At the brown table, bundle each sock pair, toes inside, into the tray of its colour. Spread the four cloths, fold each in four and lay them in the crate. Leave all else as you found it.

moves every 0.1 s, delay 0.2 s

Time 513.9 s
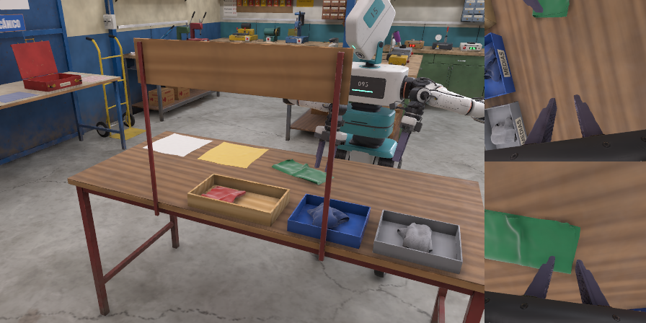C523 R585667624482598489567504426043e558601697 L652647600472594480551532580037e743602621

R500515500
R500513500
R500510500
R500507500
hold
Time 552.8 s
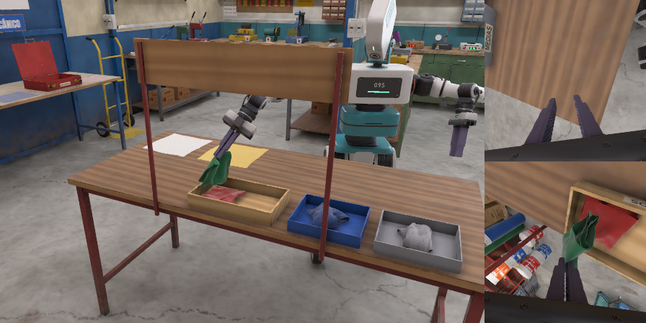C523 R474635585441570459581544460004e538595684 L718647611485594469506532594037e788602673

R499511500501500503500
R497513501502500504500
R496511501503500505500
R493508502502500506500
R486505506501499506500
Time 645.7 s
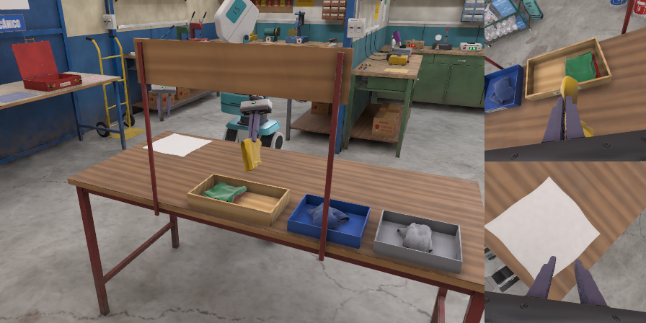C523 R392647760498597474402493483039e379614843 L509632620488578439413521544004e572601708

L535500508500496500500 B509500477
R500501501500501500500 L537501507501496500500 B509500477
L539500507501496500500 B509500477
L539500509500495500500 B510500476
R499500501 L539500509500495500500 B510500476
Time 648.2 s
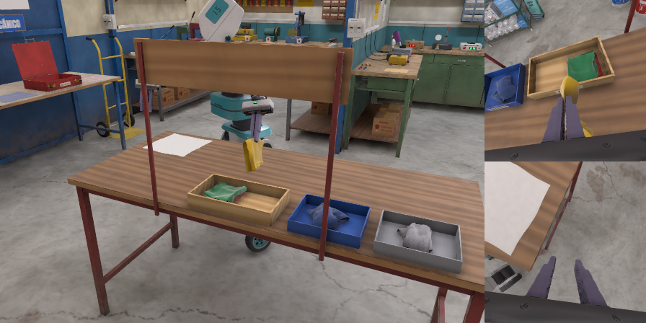C523 R360647792489597477402493520039e379615874 L511632620489578439413522544004e578582707

R501500497500499500500 L509500501500499500500 B501500498
R500500496 L507500501
R500500496 L505500501500499500500
L503500501
R501500499 L502500500
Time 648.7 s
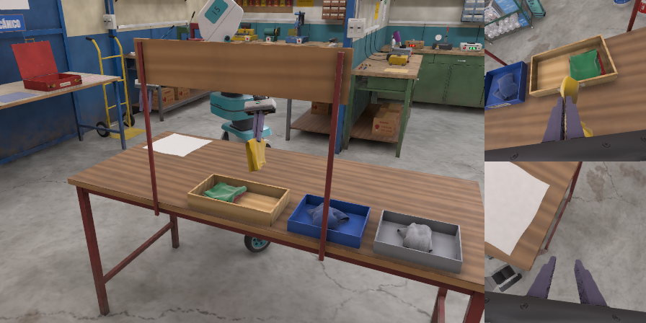C523 R360647791489597477402494519039e378615873 L514632620489578439412521543004e579581709

R500500499
hold
hold
hold
hold
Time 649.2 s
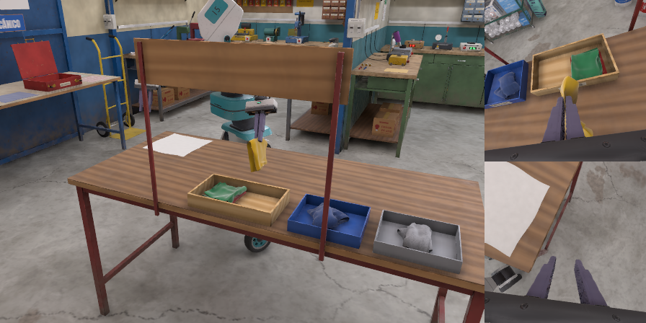C523 R360647790489597477402494520039e378615873 L515632620490578439412521542004e579581710

hold
L500500496
L501499491499500499500
L502499485
L502499480499500498500
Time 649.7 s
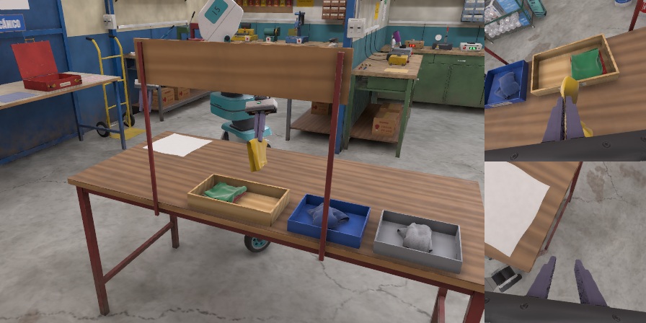C523 R360647790489597477402494519039e378615873 L515632620490578439412521542004e579581710

L502499475498500497500
L503499473498500497500
L503499472498500498500
L503499472498500498500
L503499472497500497500
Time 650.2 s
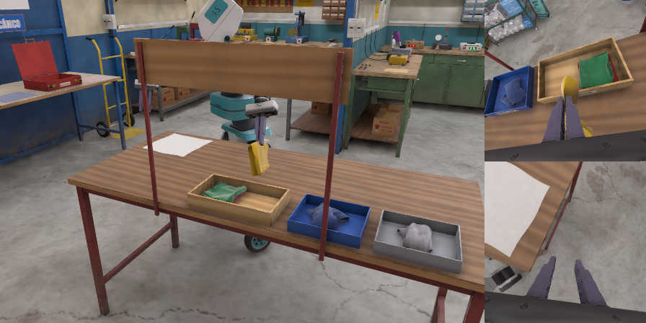C523 R360647790489597477402494519039e378615873 L516632608493577437413526542004e574583703

L503499472497500497500
L502499472498500497500
L502499471498500497500
L503499472497501497500
L503499472497501497500
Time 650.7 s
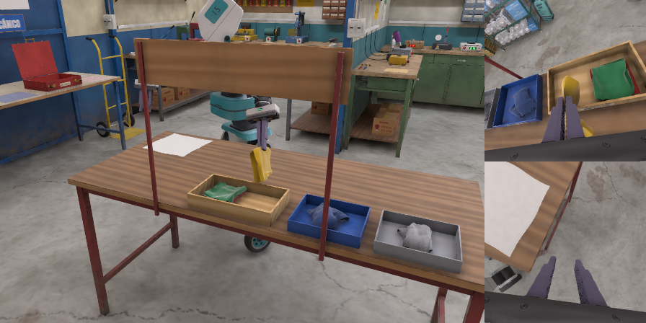C523 R360647790489597477402494519039e378615873 L517631592496576435414531541004e567587695

L503500472497500497500
L502502472497500497500
L503502472497500497500
L503503473497500497500
L503503475497500497500
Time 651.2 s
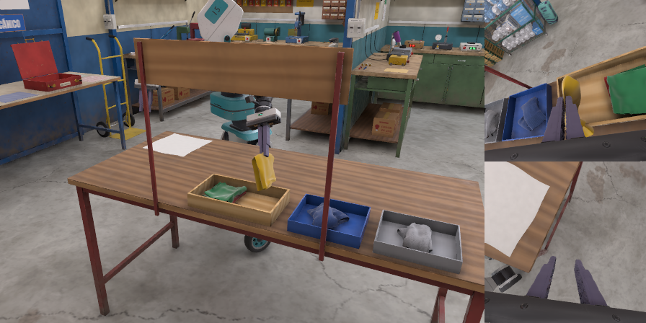C523 R360647790489597477402494520039e378615873 L519632576499573432417537541004e556592687

L502502478497500497500
L501502483
L501501488
L501500494499500499500
hold
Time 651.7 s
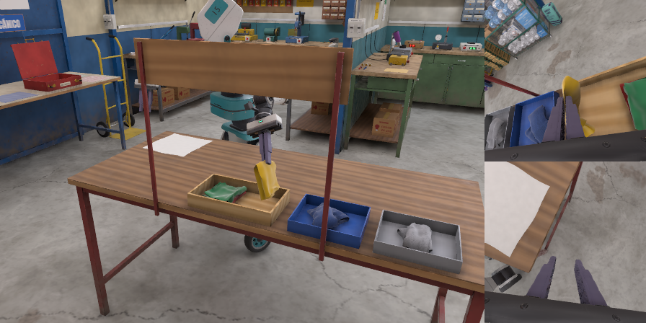C523 R360647790489597477402494520039e378615873 L520634564502571429419543540004e544597681

hold
hold
hold
hold
hold
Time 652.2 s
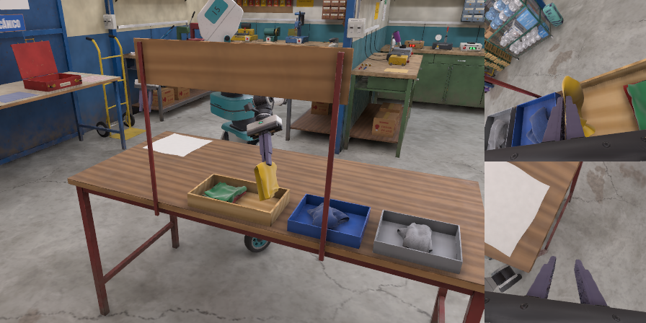C523 R360647790489597477402494519039e378615873 L520634562503570429419544539004e542598681

hold
hold
hold
hold
hold
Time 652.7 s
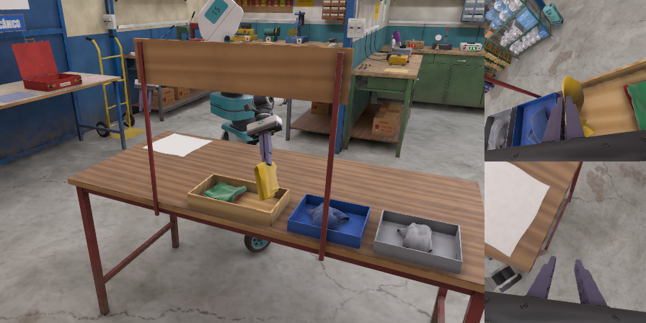C523 R360647790489597477402494519039e378615873 L520634562503570429419544539004e542598681

hold
L500504501
L501509502500500499500
L502513502499499498500
L502515502
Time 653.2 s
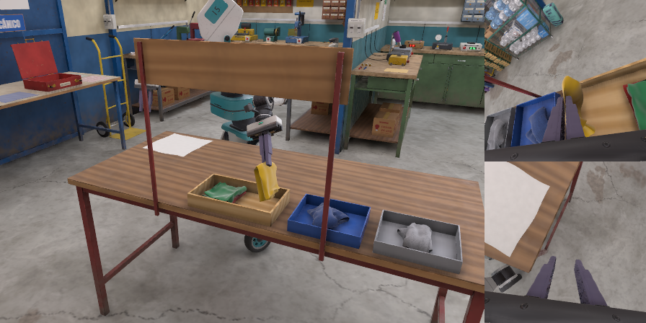C523 R360647790489597477402494519039e378615873 L520635563503570429419544539004e543598681

L502515502499500498500
L504513500499500498500
L510509497499500497500
L515507494499500497500
L509510496
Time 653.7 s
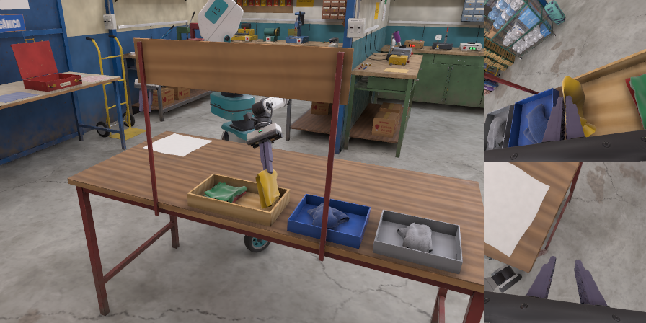C523 R360647790489597477402494519039e378615873 L522642563507568427420548537004e545599682

L498514500500500499500
L490514504
L486512507501500500500
L485511507502499501500
L484512507
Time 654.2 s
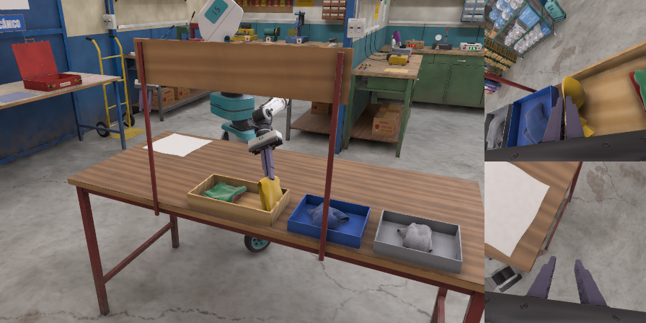C523 R360647790489597477402494520039e378615873 L522649563508568427422550537004e545600682

L486513507
L487513506501500500500
L487513506502500501500
L487514506
L487514506501499500500
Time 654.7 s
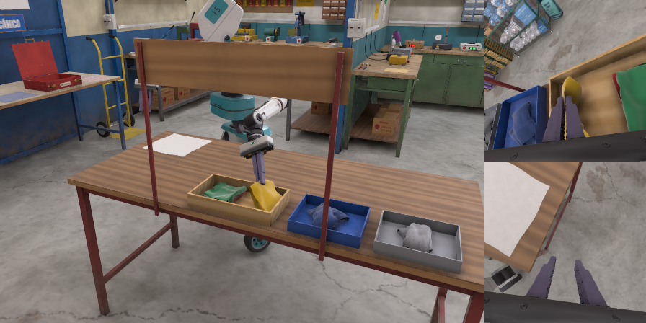C523 R360647790489597477402494520039e378615873 L514656566508569428421548538004e543602681

L487514506501499500500
L487515506501500501500e495501498
L489515505501500501500
L489514505
L489516505502499500500
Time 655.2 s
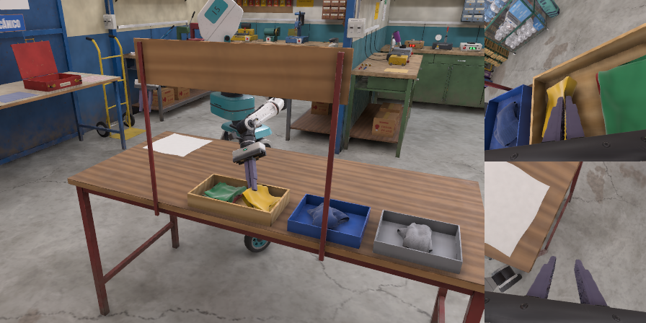C523 R360647790489597477402494519039e378615873 L507664570508571430420546538004e541604681

L490515504
L493513503502500501500
L495510503
L496506502
L498503501
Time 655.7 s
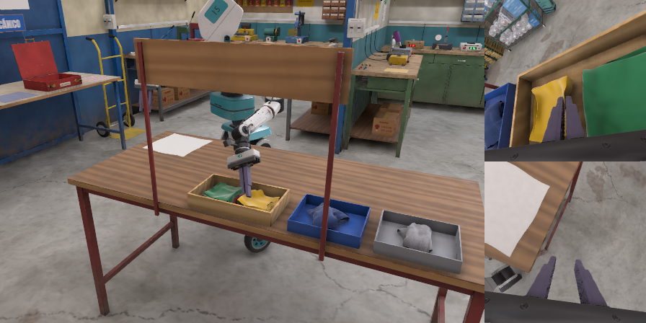C523 R360647790489597477402494519039e378615873 L503672572508573432419544539004e537607680

hold
L500500500
L500500500500499500500
hold
hold
hold
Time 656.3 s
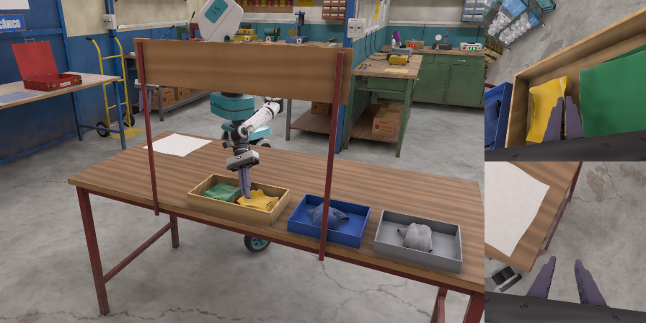C523 R360647790489597477402494520039e378615873 L502673573508573432419544538004e536608680

L499499500500500500514
L498498501500500500517
L498497501
L499497500500500500507
L499497500
L499497501
L497495503
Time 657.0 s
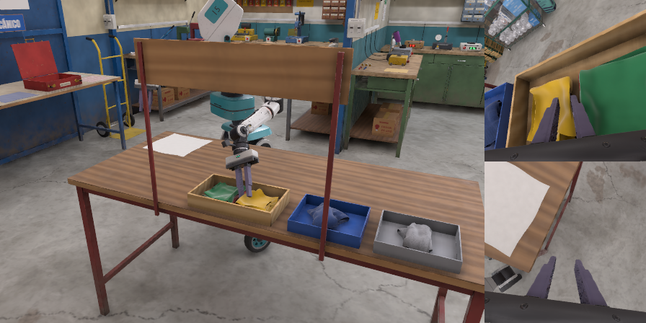C523 R360647790489597477402494519039e378615873 L501672573508573432419544538024e536608680

L496493505
L494488507
L493484509501500500503
L494481509503502501503
L496479507505504502506
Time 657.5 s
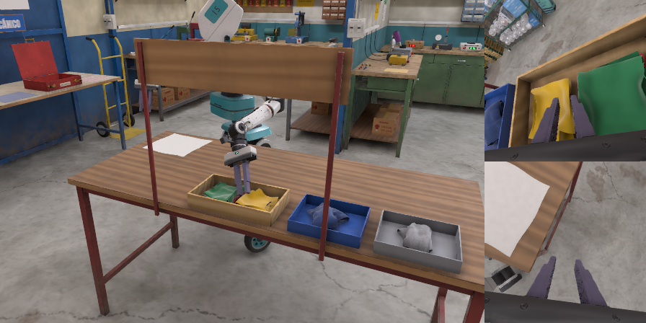C523 R360647790489597477402494519039e378615873 L499668575508573432419544538024e538606680

L497478505507506503500
L498479505510508504504
L499479504512509504500
L498479504511509505504
L497481504510508504500
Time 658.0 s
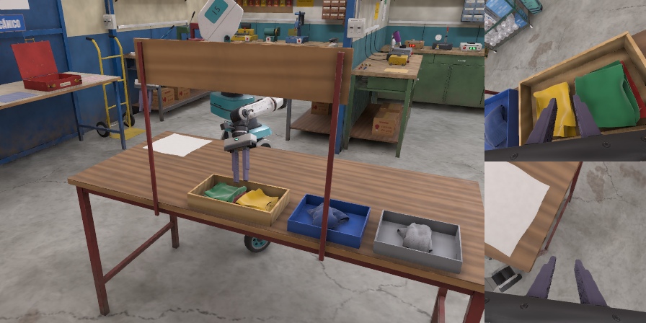C523 R360647790489597477402494519039e378615873 L497656579499580441421536550034e540602680

L498484504509507503500
L498488503506506503500
L499491501504504502500
L499495500
L499499500
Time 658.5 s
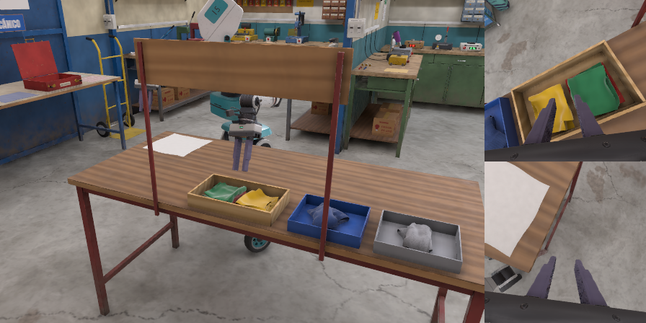C523 R360647790489597477402494520039e378615873 L496647581485589457428520566038e534599678

hold
hold
R498501500 L497500505500501500500
R495502499 L494500512501502500500
R493502498 L491500519501502500500
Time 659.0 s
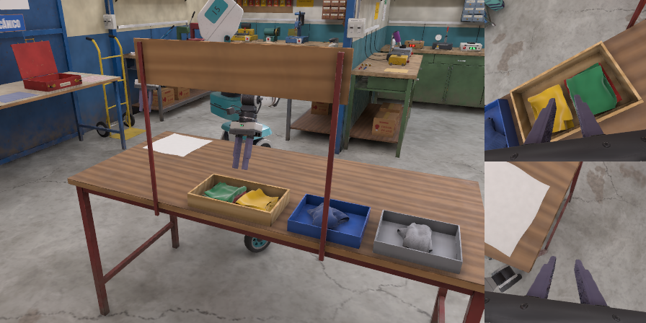C523 R360647790489597477402494519039e378615873 L496645581484590459429518568038e532598678

R491502497499500499500 L486500525501503500500
R489503497 L483501531501504500500
R487504497 L481501535502505500500
R486504497499500500500 L480501536503505500500
R486504496499500499500 L480501536503505500500
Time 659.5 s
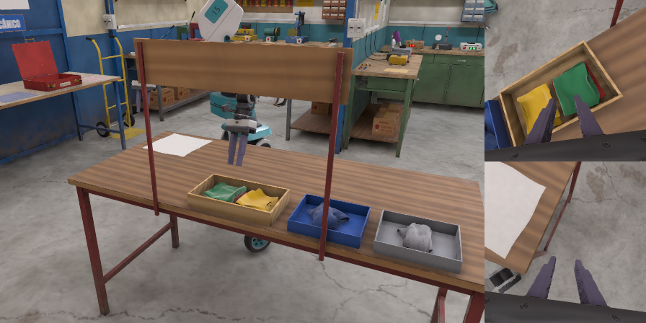C523 R355648789490597476402495519039e378615872 L490646593483590460432518571038e542598681

R487505497 L479501536502505500500
R487504497 L479501536502505500500
R487504497499500500500 L479501535502505500500
R487504496 L479501535502505500500
R487504497499500499500 L479501535502505500500
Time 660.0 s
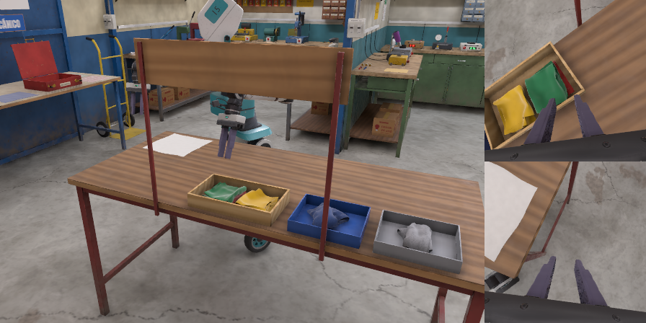C523 R348650788492596475402496519039e378615869 L479646613480591465439516578038e549596684

R487504497 L479501534502505500500
R487503497499500500500 L479501534503505500500
R487503496499500500500 L478501534503505501500
R487504497 L478502534503505501500
R488504497499500500500 L478503534503505500500
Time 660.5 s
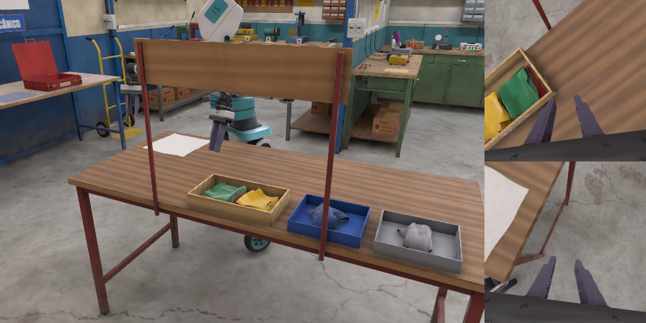C523 R341653786493596473402498519039e377615866 L467647632477593470447514583038e550596684

R488503497 L478504534503505500500e491503495
R487503497499500499500 L478504534503504500500e489502495
R488504497 L477504533503504501500
R488504497 L477506533503504501500
R488504497 L478507533503504500500
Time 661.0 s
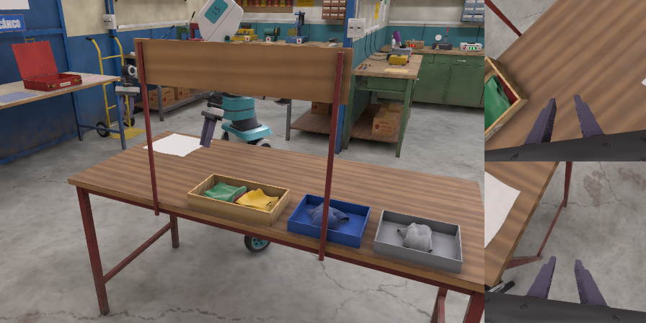C523 R334655784495596472402500519039e377615862 L455648651474594476454510588038e545598682

R488503497499500500500 L478508534503505500500
R488504497 L477509534503505501500
R488504497499500499500 L477509533503504501500
R488503497 L477510533503504500500
R488503496 L477510533503504500500
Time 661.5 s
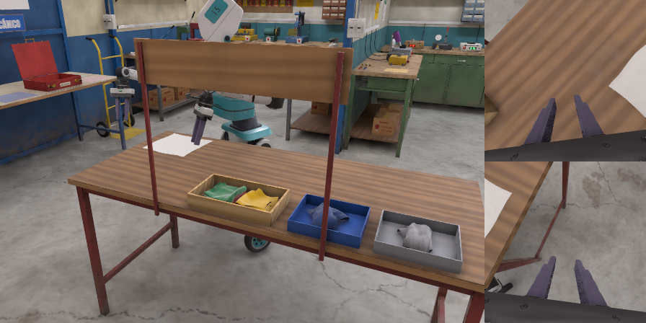C523 R327657783495596471402501519039e376614858 L443652670472594483461505592038e536602679

R488504497499500500500 L476510532503504500500
R489503497 L477511531503504501500e474508499
R490502498 L479510529503504501500e479505499
R491502498500500500500 L482508525503504501500e479507501
R493503498 L486506518
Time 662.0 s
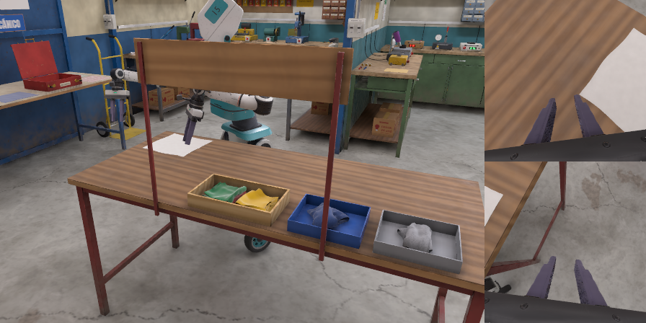C523 R320659781497595469402503518039e375612852 L430658688471595490468500595038e522608678

R495502499 L490505512501502500500
L495502507
hold
L500500500
R500500500
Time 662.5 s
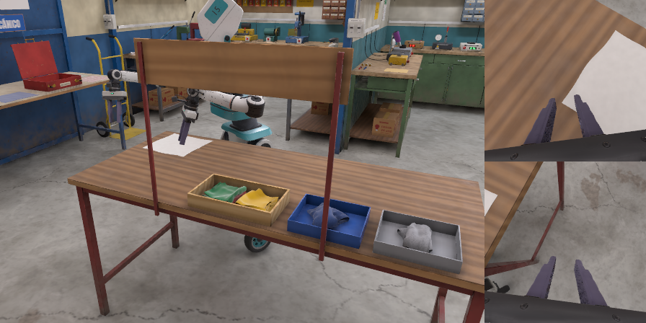C523 R317660780497595469402503518039e375610849 L424661698470595494473497596038e514611678

hold
L498500500 B500500501
R500500498 L497500500 B499500503
R501500496 L497500500 B498500505
R501499496500499500500 L496500500500501500500 B497500506
R501500496 L493500500 B496500508
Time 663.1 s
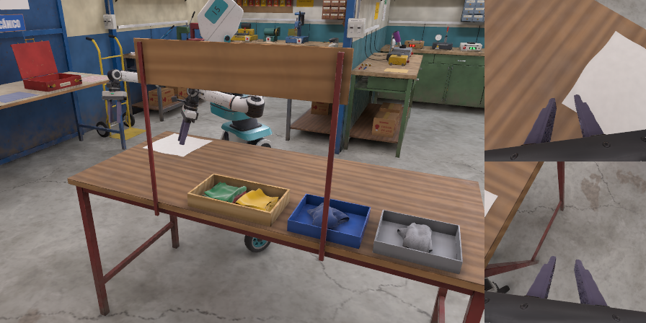C523 R318660779497595469402503518039e375610848 L424661697470595494472497596038e514611679

R501501496 L491500500500501500500 B495500510
R501500495500499500500 L490499501500502500500 B495500511
R501499495 L488499501500502501500 B494500513
R501500495 L486500501500502501500 B493500515
R502500496500499500500 L484501502500502500500 B493500516
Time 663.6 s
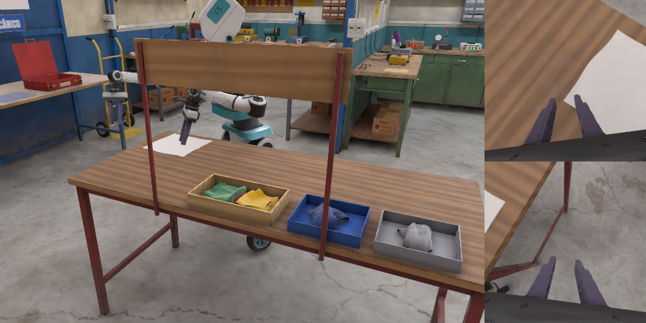C523 R322659771499595469401503512039e376610843 L425661696470595494471497596038e516612681

R501500496 L482500503500503500500 B492500517
R501500496 L481500503500503500500 B492500519
R501499496 L480500503500503500500 B491500520
R501500497 L478500503500504500500 B491500521
R501501498500499500500 L476500503500504500500 B490499521
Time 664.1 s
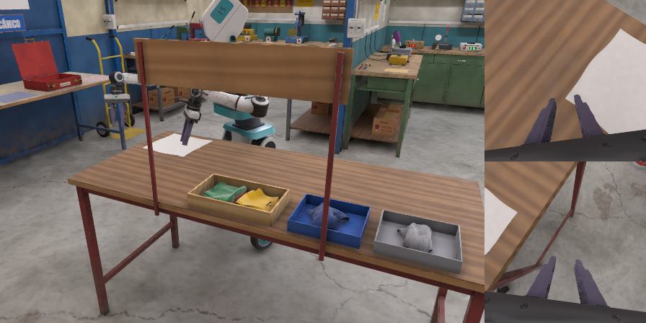C523 R329659760501595469400503505039e378609835 L427661695470595494470497595038e519613686

R501500498 L475499504499504501500 B490499522
R501499498 L475499504499504501500 B490500523
R501499498 L475500503500504500500 B490500523
R501500498 L474501503500504500500 B489500523
L473500505500505501500 B489500524
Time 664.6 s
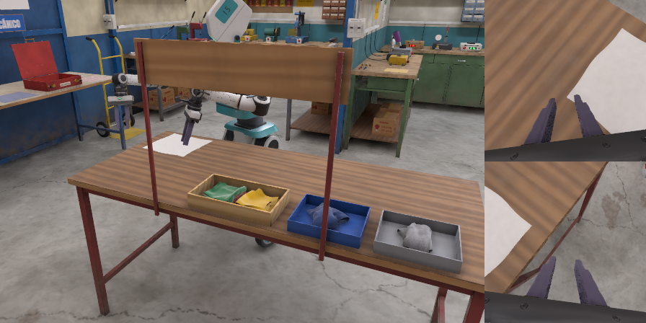C523 R339659748504595470400503495039e381609827 L428661694470595493469497595038e521613693

R500500499 L473499505500505501500 B489500524
L473500505500504500500 B490500523
R500500500 L472500505499504500500 B490500523
L472499505499505501500e475494507 B490499523
R500500502 L474500505500505501500e477493507 B490499522
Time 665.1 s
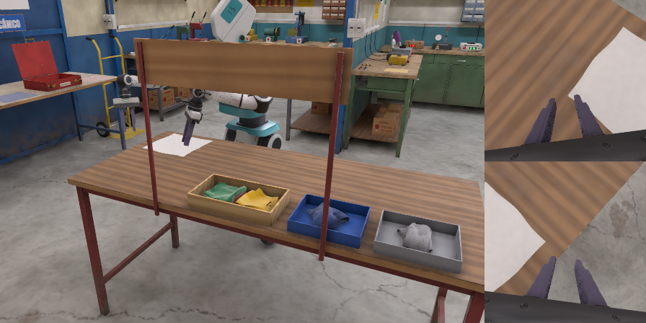C523 R351659737507595470401503486039e386609820 L429661694471595494468496595038e522612702

R499500502 L474500505500504500500 B490500521
L475500505499504500500 B491500520
R499500501 L477500505499504501500 B491500520
R498500502 L477499504500504501500 B492500519
R498500503 L478499504500504500500 B492500517
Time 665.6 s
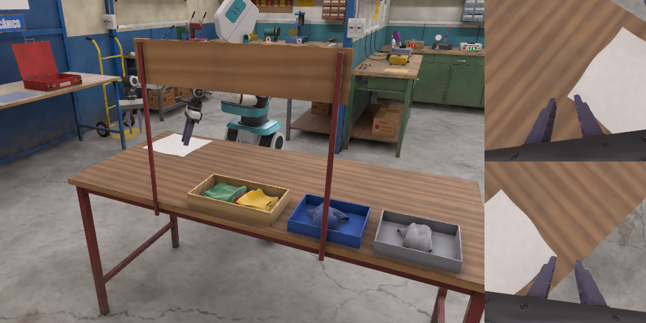C523 R361660729510595471403503478039e389609814 L429661694470595494469497595038e521609712

R498500503500501500500 L479500505500503500500 B493500515
R498500504 L480501505499503500500 B494500514
R498500503 L482500504499503500500 B494500513
R498501502 L484500504500503500500 B495500511
R497500503500501500500 L486499504500502501500 B496500509
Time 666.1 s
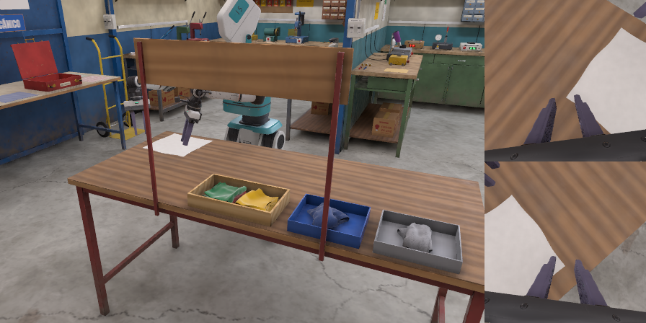C523 R369659725511595471404503473039e392609811 L427661695470595494470497595038e518606722

R496500504 L487500504500502501500 B496500508
R497500504500501500500 L490500503500502500500 B497500506
R498500504 L492499503 B498500504
R497501504500501499500 L493500503499501500500
R497501504 L495501503
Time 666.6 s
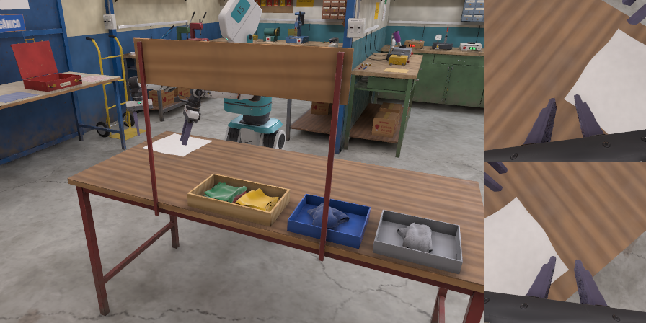C523 R372659724511595471404503471039e393610811 L426661696470595495471496596038e515604729

R497500504500501500500 L496500502500501500500
L498500501
hold
hold
hold
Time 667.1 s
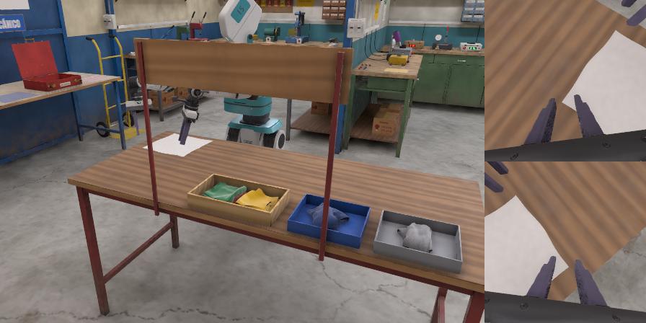C523 R371660726512595471404503472039e392611813 L424661697470595495472497596038e513603731

R499499500
hold
R500500500
hold
R500501500 L500501500
R500504501 L499503501
R500508502 L498506501500500500503
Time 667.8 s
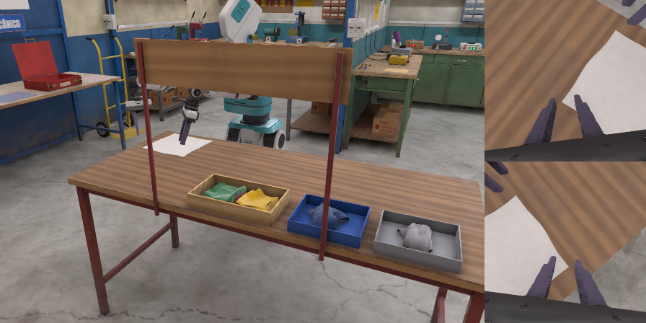C523 R371660726512595471404503472039e392610813 L424661697470595495472497596038e513603731

R500511502500499500500 L498510501
R500515502500498500503 L498513501499499500500
R500518503 L497515502
R500518502499499501500 L497516502
R500519502 L499517501
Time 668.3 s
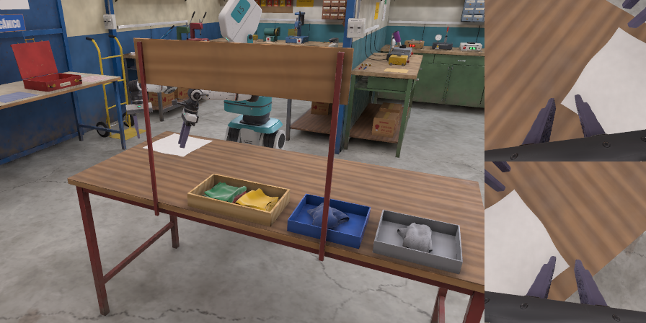C523 R371666727512595472404503471039e392613814 L423666698470595494471497596041e512605732

R500518501500499500500 L499517500
R500516500500499500500 L500516500
R501513499 L500513500
R501510500 L500509500
R500506500 L500506500
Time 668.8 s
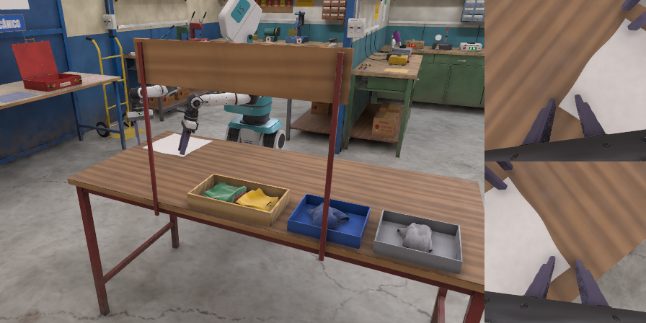C523 R371675727512595471405502469042e393618815 L423675698470595494471497596041e511610734

L500503500
hold
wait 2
R500501500
R500502500 L499501500
R500503499 L499502500
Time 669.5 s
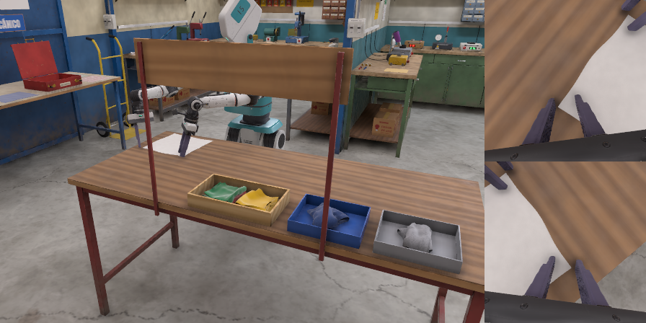C523 R371677727512595471405502469042e393619815 L423677698470595493471498596041e511611735

R501503499 L499502500
R501503499
R500504499 L500502499500499500500
R501504500500500500493 L499502500500499500494
R502504501 L499501502
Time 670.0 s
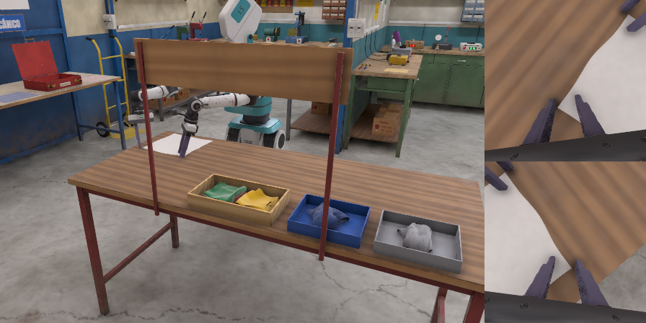C523 R371678727512595471405502469042e394619815 L422678698470595493471498596041e510611735

R503504501501500500485 L499501503500500500486
R504504502 L499501503
R504504502500500500481 L499502503500500500490
R503504502 L498502503500500500490
R503505502501500500490 L499503503500500500493
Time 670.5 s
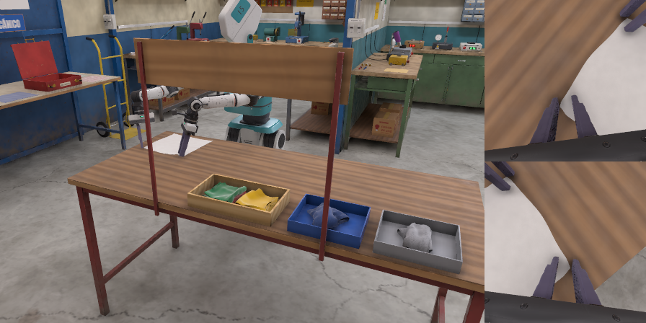C523 R372678727512595471405502469027e394619815 L422678700470595493471497596027e511612735

R504505502501500500491 L498503504
R503506502501500501495 L499504503500500499495
R503506503 L499504504500500499495
R503506503 L499505503
R502506502501500499495
